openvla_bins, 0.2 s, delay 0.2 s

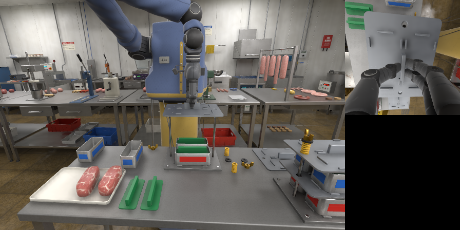R 88 -55 780, 2 92 38, 7 -38 92, 4, tips 0 -13 176, 15 14 178, -15 14 178. Base. Camera 485, -2 -95 -31

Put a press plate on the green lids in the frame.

128 131 129 128 128 128 0 128 128 128 128 128 128 128 128 128 128 128 128
